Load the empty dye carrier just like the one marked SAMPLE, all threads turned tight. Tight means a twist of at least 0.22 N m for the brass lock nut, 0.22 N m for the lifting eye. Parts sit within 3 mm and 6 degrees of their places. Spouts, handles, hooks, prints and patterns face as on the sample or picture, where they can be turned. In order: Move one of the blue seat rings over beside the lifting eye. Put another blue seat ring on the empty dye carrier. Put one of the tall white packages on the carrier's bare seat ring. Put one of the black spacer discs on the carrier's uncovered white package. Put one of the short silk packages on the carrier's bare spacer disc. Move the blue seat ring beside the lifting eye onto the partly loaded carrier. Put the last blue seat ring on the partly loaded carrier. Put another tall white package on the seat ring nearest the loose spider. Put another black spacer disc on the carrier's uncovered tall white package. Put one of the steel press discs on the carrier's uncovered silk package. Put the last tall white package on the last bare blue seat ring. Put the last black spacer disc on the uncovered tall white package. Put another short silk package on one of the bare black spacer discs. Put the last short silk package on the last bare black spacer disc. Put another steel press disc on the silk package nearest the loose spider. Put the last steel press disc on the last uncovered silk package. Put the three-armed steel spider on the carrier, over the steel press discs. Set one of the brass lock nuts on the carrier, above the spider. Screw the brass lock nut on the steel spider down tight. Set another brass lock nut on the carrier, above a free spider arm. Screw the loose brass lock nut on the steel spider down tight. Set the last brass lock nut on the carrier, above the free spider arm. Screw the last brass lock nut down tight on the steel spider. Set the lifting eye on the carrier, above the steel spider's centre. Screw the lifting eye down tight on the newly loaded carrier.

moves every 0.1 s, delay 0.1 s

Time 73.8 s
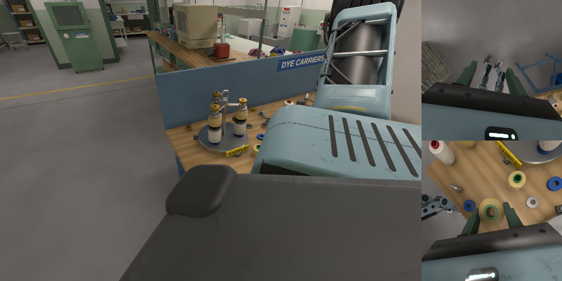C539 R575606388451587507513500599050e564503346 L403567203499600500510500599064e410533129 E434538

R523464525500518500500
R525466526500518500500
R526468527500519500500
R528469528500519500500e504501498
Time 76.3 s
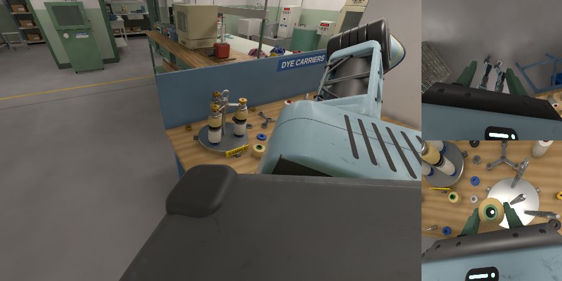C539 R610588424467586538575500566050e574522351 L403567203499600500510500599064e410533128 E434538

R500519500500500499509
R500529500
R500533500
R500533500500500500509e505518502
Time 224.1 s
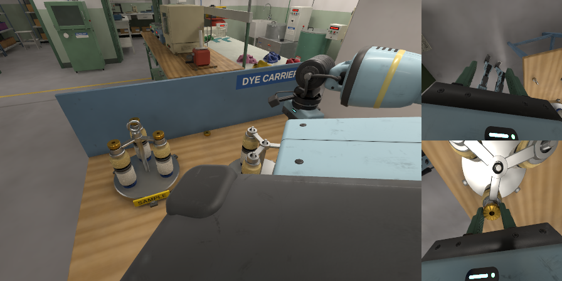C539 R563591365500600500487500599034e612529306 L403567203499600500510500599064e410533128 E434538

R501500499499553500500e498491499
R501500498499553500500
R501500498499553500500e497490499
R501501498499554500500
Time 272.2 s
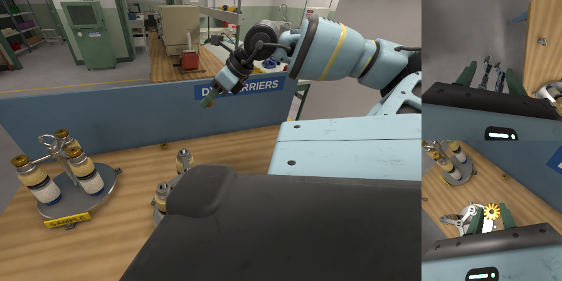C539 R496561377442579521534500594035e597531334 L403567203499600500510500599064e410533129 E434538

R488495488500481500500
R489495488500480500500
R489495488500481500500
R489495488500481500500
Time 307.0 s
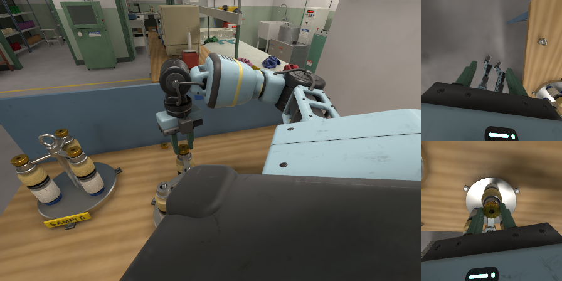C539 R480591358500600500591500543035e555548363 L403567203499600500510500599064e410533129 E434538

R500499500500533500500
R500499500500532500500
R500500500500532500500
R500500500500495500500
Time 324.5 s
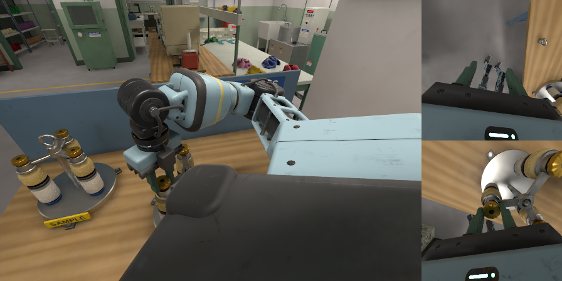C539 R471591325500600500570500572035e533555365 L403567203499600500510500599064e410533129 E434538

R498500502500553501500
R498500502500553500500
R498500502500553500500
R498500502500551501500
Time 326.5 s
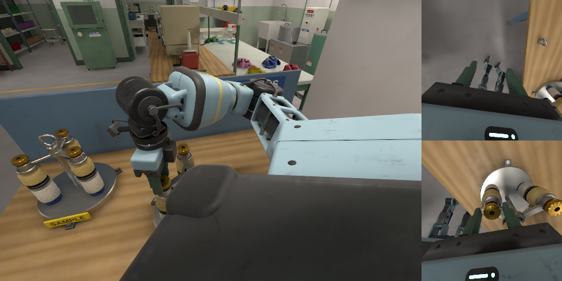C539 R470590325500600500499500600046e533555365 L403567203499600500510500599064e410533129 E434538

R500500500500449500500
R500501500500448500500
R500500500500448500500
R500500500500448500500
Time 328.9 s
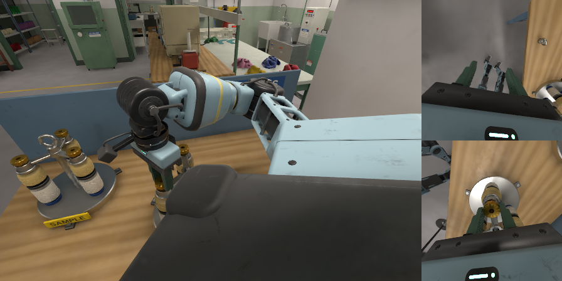C539 R471591325501600500431500572034e533555365 L403567203499600500510500599064e409533129 E434538

R496501499500553501500
R496501500500554501500
R496501500500554501500e502497501
R496501500500553501500
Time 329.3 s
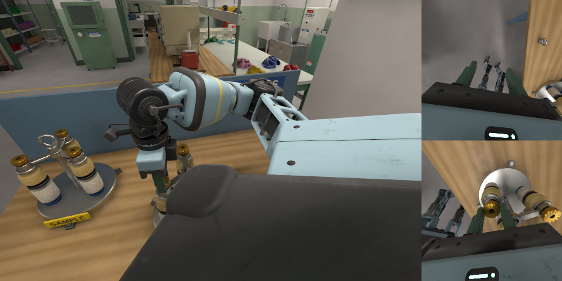C539 R471591325501600500501500600034e532555365 L403567203499600500510500599064e409533129 E434538

R496501500500553501500
R496501501500553501500
R496501501501553501500
R496501501501553501500
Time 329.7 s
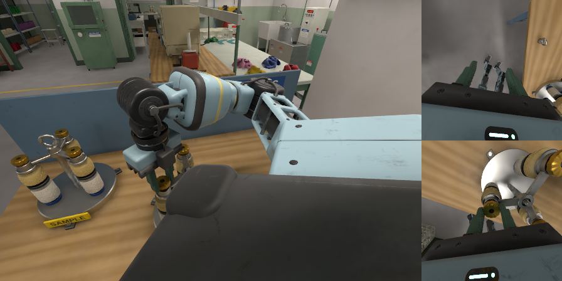C539 R471591325501600500570500572034e533554365 L403567203499600500510500599064e409533129 E434538

R496501502501553501500
R496501502501554501500e499497500
R497501502501554501500
R497501502501552501500
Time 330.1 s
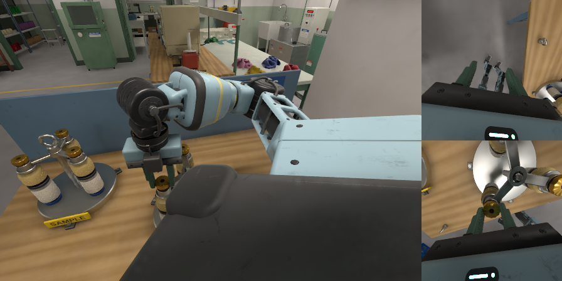C539 R470591325500600500600500503034e533554365 L403567203499600500510500599064e410533129 E434538

R497501502500543500500
R497501502500533500500
R498501502501519500500
hold
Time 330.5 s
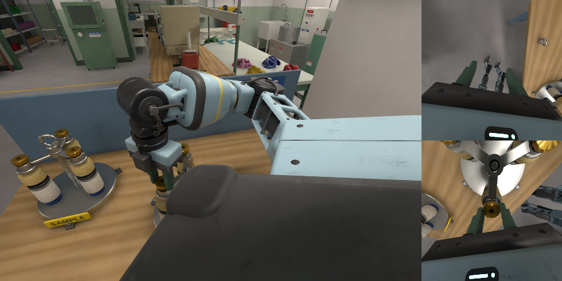C539 R470591325500600500586500449034e533554365 L403567203499600500510500599064e410533129 E434538

hold
hold
R500500500500500500500
hold
hold
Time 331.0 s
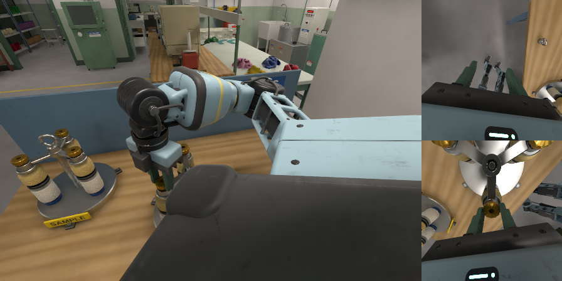C539 R471591325500600500585500448034e533554365 L403567203499600500510500599064e410533129 E434538

hold
R499500501500490500512
R498500502500477500500
R498501502500463501500
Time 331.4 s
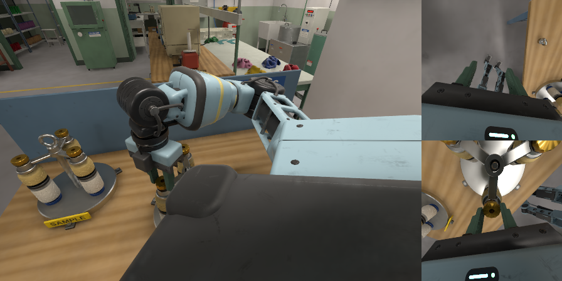C539 R470591325500600500592500462046e533554365 L403567203499600500510500599064e410533129 E434538

R499501500500453501500
R500500500501449500500
R500499500501448500500
R500500500500448500500e500498500
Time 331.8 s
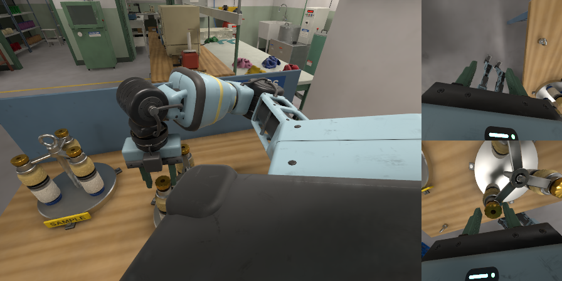C539 R470591325500600500597500524046e533555365 L403567203499600500510500599064e410533129 E434538

R500500500500448500500
R500500500500449500500
R500500500500448500500
R500500500500448500500
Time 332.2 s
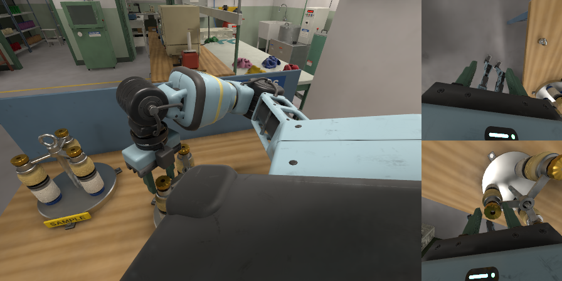C539 R470591325500600500554500584046e533554365 L403567203499600500510500599064e410533129 E434538

R500500500501448500500
R500500500501448500500
R500500500500448500500e503498501
R500500500500449500500
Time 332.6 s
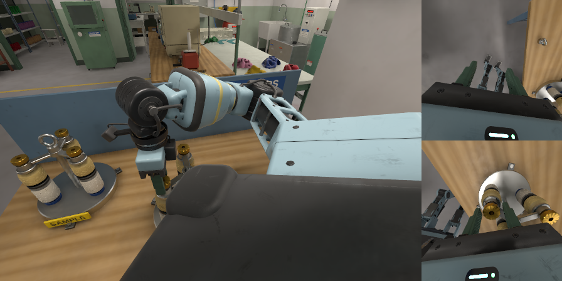C539 R470591325500600501480499598046e532555365 L403567203499600500510500599064e410533129 E434538

R500500500500449500500
R500501500500448500500
R500500500500448500500
R501500500500448500500
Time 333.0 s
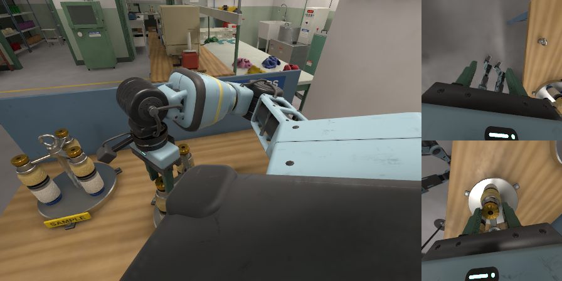C539 R470591325500600500418500557046e533555365 L403567203499600500510500599064e410533129 E434538

R500500500500448500500
R500500500500448500500e500498500
R500500500500448500500
R500500500500449500500
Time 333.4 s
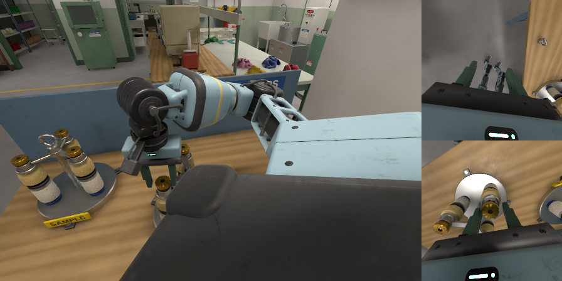C539 R470591325500600500403500474046e533555365 L403567203499600500510500599064e410533129 E434538

R500500500501450500500
R500500500501458500500
R500500500500470500460
R500500500500494500460
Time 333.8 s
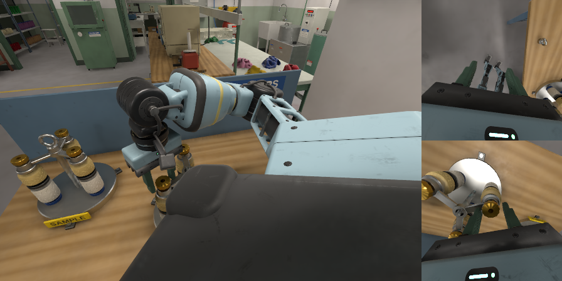C539 R470591325500600500433500426046e533556365 L403567203499600500510500599064e410533129 E434538

R500500500500518500460
R499500499500537500490e500497501
R499500498499547500490
R499500498499552500490
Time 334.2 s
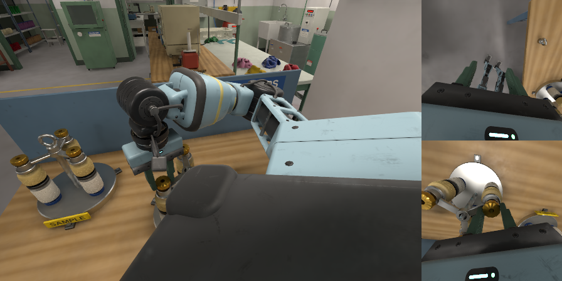C539 R470591325500600501413500450035e533556365 L403567203499600500510500599064e410533128 E434538

R499500498499553500500
R498500498500553501500
R497500498500552501500
R497500498499553501500
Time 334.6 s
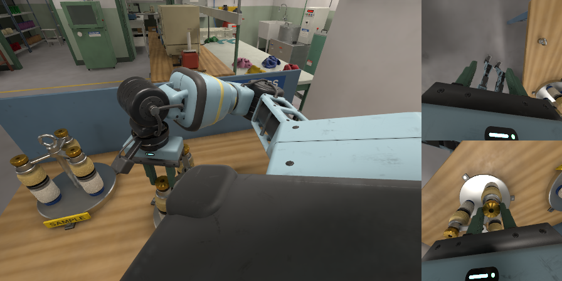C539 R471591325501600501403500524035e533555365 L403567203499600500510500599064e410533128 E434538

R496500498499553501500e500497500
R496500498499553501500e500496500
R496500498500553501500
R495500499500553501500
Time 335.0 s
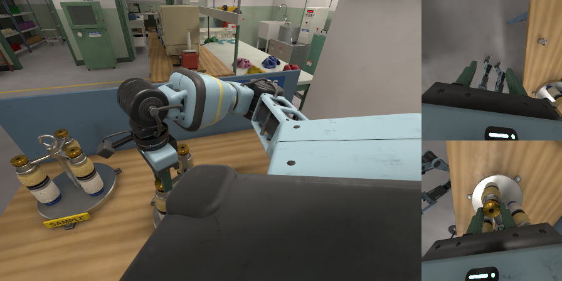C539 R471591325501600500455500589035e532555365 L403567203499600500510500599064e409533129 E434538

R495500499500553502500
R495500500500553502500
R497500500500553501500
R497500500500553501500
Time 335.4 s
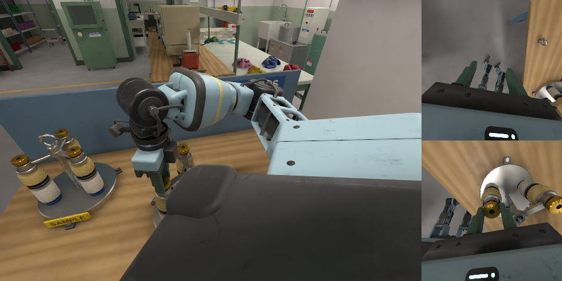C539 R471591325501600500520500598034e533555365 L403567203499600500510500599064e410533129 E434538

R497500500500553501500e501497500
R497500500500553501500
R497500501500553501500
R497500501501553501500
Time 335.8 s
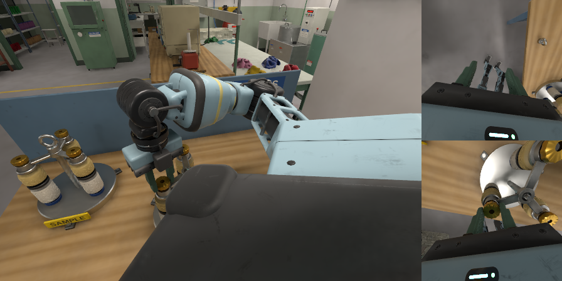C539 R470591325501600500582500557034e533555365 L403567203499600500510500599064e409533129 E434538

R497500501501553501500
R497500501500553501500
R497500501500551501500e500497500
R497500501500543501500
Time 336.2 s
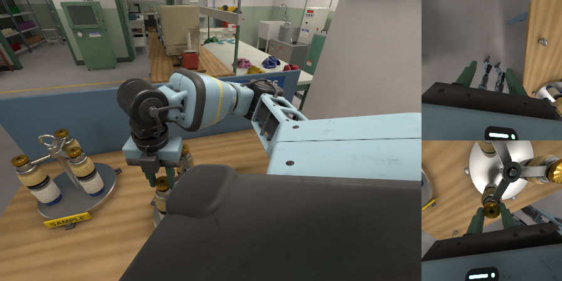C539 R470591325501600500599499484034e533555365 L403567203499600500510500599064e410533129 E434538

R497500501500531501512
R497500501500508501500
R498500500500484500500
R500500500501464500500
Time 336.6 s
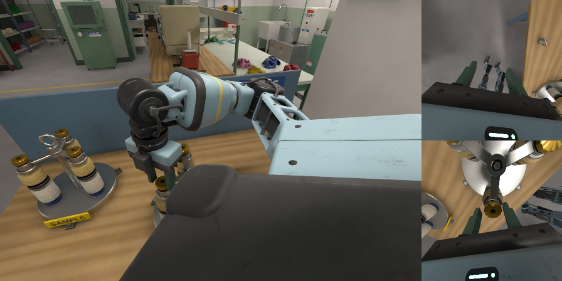C539 R470591325500600500590500457046e533554365 L403567203499600500510500599064e410533129 E434538

R501500500501453500500
R500500500500449500500
R500500500500449500500e500498500
R500500500500449500500
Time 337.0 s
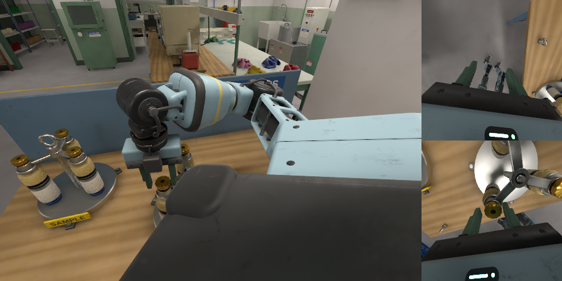C539 R470591325500600500597500524046e533555365 L403567203499600500510500599064e410533129 E434538

R500500500500448500500
R500500500500448500500
R500501500500448500500
R500500500500448500500
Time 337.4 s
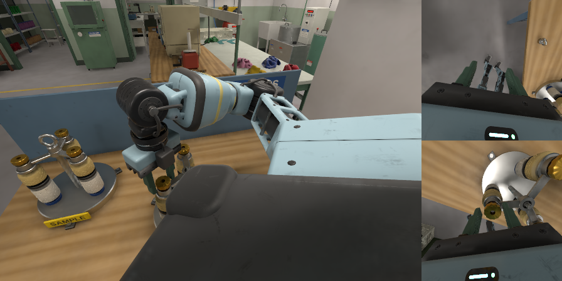C539 R470591325500600500554500584046e533555365 L403567203499600500510500599064e410533129 E434538

R500500500500448500500e500498500
R500500500500448500500
R500500500500449501500
R500500500500449500500
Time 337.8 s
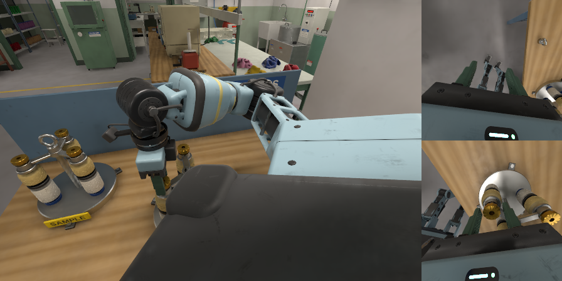C539 R470591325500600500480500598046e533555365 L403567203499600500510500599064e410533129 E434538

R500500500500448500500
R500500500500448500500
R500500500500448500500e500498500
R500500500500448500500
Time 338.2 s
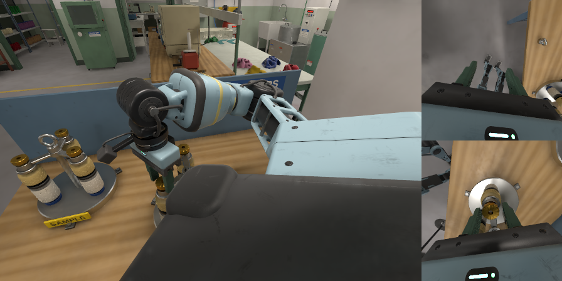C539 R470591325500600500418500557046e533556365 L403567203499600500510500599064e410533129 E434538

R500500500500448500500
R500500500500448500500
R500500500500449500500
R500500500500449500500
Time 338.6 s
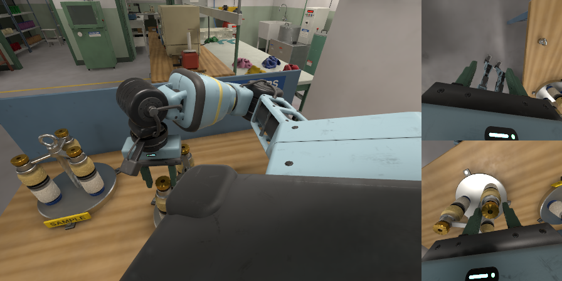C539 R470591325500600500401500483046e533556365 L403567203499600500510500599064e410533129 E434538

R500500500500450501500e501498500
R500500500500457501500
R500500500500468500500
R500500500501483500500
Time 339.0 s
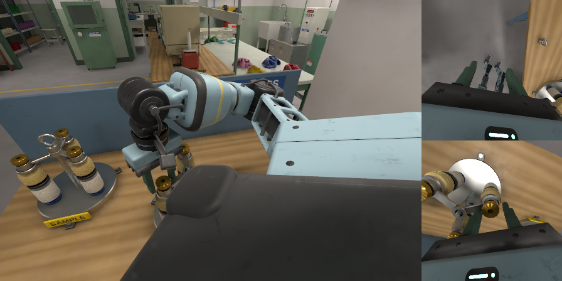C539 R470591325500600500433499426046e533555365 L403567203499600500510500599064e410533129 E434538

R500500500500494500500
hold
hold
R500500500500512500460
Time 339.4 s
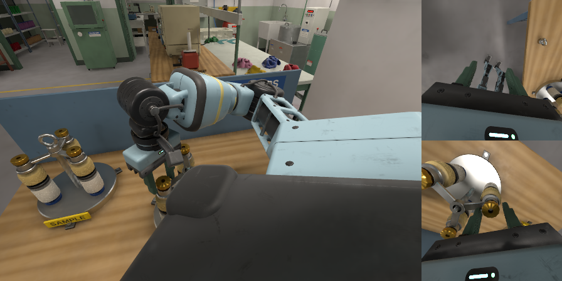C539 R470591325500600500441500419046e533556365 L403567203499600500510500599064e410533129 E434538

R500500500500525500460
R500500500500538500460
R499500499500547500500
R499500498500551500500
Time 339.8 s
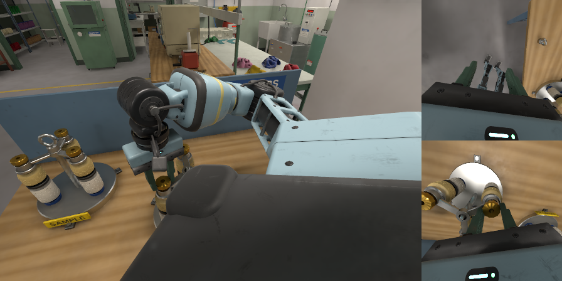C539 R470591325500600500413500450035e533556365 L403567203499600500510500599064e410533128 E434538

R498500498500552500500e500497501
R498500498499552500500
R498500498499552501500
R497500498499553501500
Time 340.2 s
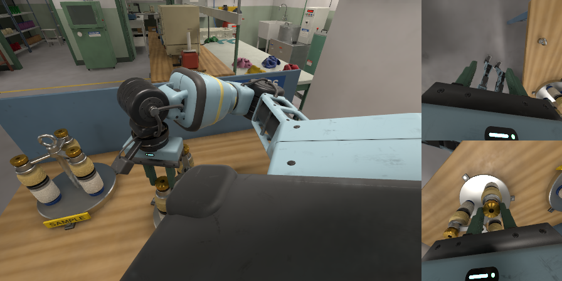C539 R471591325500600500403500524035e533555365 L403567203499600500510500599064e410533128 E434538

R496500498500553501500
R496500498500552501500
R496500498499552501500
R495500499499553502500e501497500
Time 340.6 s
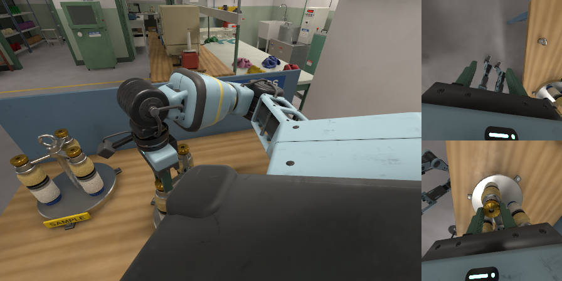C539 R471591325501600501447500585035e533555365 L403567203499600500510500599064e409533129 E434538

R495500499500553502500e500497500
R495500500500552501500e499498500
R495500500500552501500
R495500501500553502500
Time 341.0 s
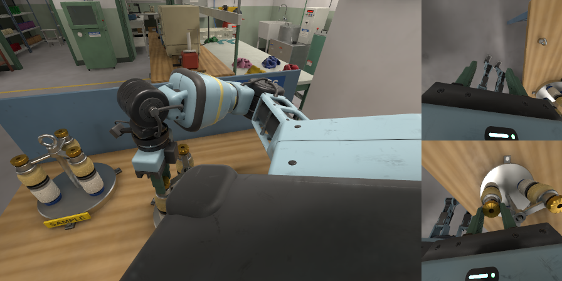C539 R471591325502600500520500598035e533555365 L403567203499600500510500599064e409533129 E434538

R495500501501553502500
R495500502501552501500
R495500502501552501500
R495500502501553501500
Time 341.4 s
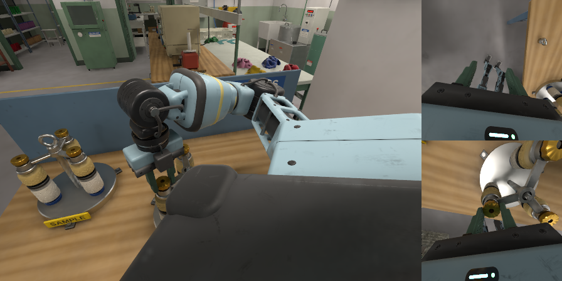C539 R471591325501600499582499557035e533555365 L403567203499600500510500599064e409533129 E434538

R496500502501553501500e500497500
R496500503501552501500e500496500
R497500503501551501500
R497500503501543501500
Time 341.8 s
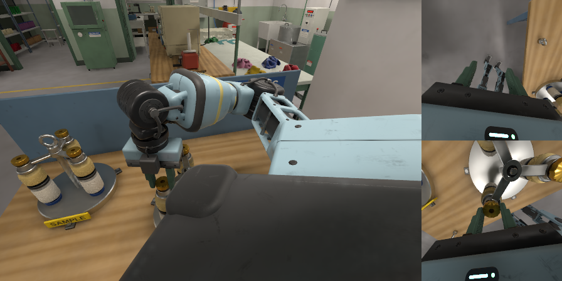C539 R470591325500600500599499484035e533554365 L403567203499600500510500599064e410533129 E434538

R498500503501531500511
R498500503501507500500
R499500501500483501500
R500500500500464501500
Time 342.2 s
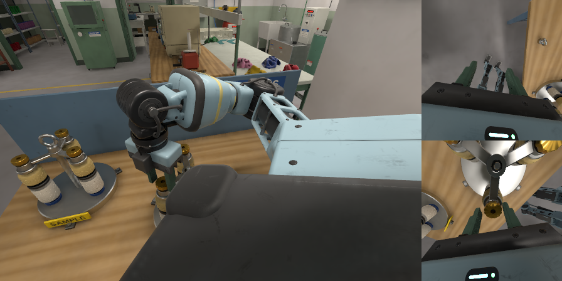C539 R470591325500600500590500457046e533554365 L403567203499600500510500599064e410533128 E434538

R500500500500453500500
R500500500501449500500
R500501500500448500500e500498500
R500500500500448500500
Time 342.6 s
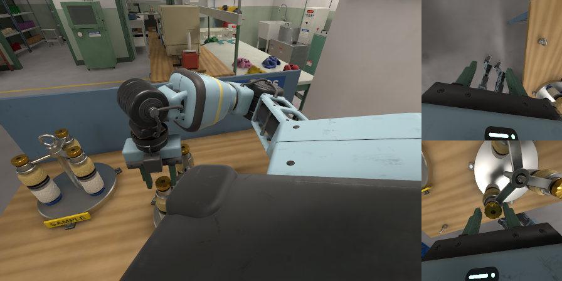C539 R470591325500600500594500533046e533555365 L403567203499600500510500599064e410533129 E434538

R500500500500448500500
R500500499500448500500
R500500500500449500500
R500500500500449500500
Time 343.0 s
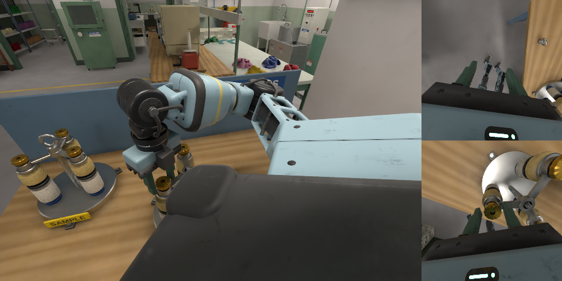C539 R470591325500600500545500589046e533555365 L403567203499600500510500599064e410533129 E434538

R500500500500448500500e500498500
R500500500500448501500
R500500500500448501500
R500501500501448500500
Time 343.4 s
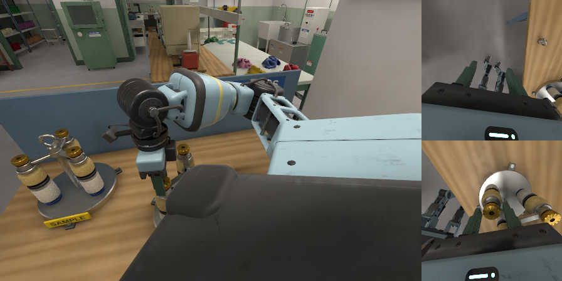C539 R470591325500600500480500598046e533555365 L403567203499600500510500599064e410533129 E434538

R500500500501448500500
R500499500500448500500
R500500500500449500500
R500500500500449500500e500498500
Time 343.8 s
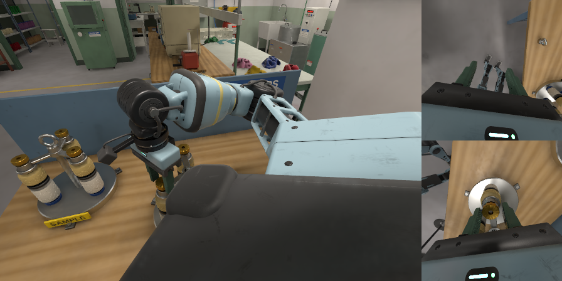C539 R470591325500600500417500556046e533556365 L403567203499600500510500599064e410533129 E434538

R500500500500448500500
R500500500500448500500
R500500500500448500500
R500500500501448500500
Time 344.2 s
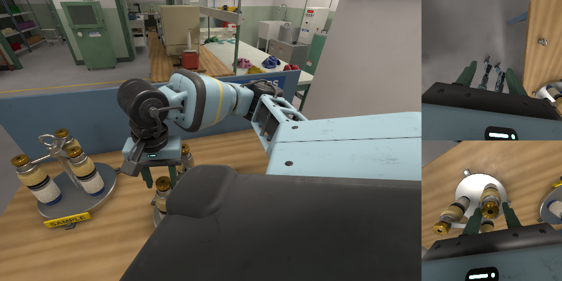C539 R470591325500600500401500483046e533556365 L403567203499600500510500599064e410533129 E434538

R500500500501450500500
R500500500500458500500
R500500500500470500460e501497500
R500500500500494500460
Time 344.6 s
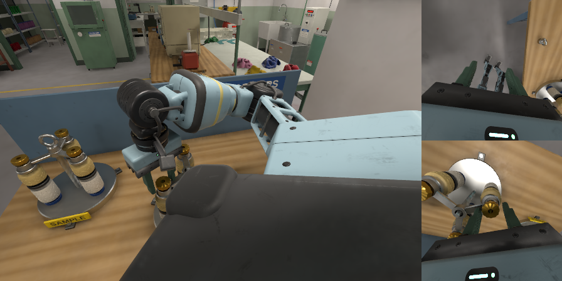C539 R470591325500600500433500426046e533557365 L403567203499600500510500599064e410533129 E434538

R500500500500518500460
R499500499499537500465
R499500499499547500500
R499500498499552500500
